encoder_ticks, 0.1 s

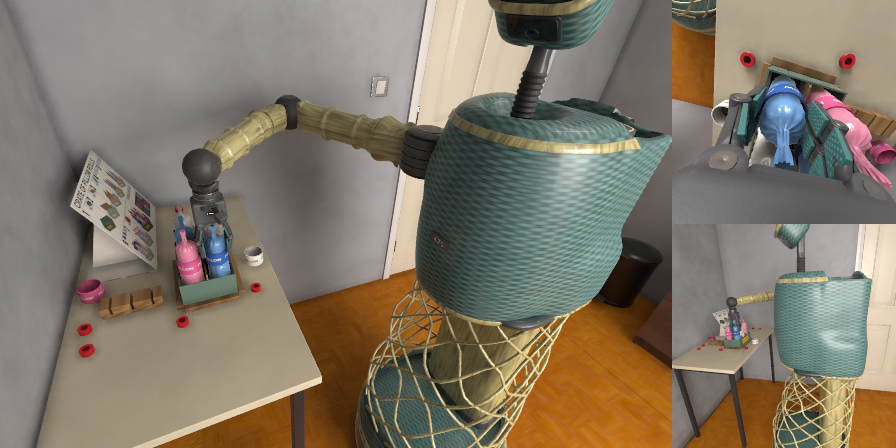R joints 92 72 87 118 89 88 -39, 627 -387 163, 0 0 -100, 100 -9 0, 55. Torso joints 621. Base. Camera 743 433 737, -44 -72 -54, -87 49 5
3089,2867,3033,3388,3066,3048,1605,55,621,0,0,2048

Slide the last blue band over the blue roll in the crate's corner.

3081,2867,3024,3387,3055,3033,1605,49,621,0,0,2048
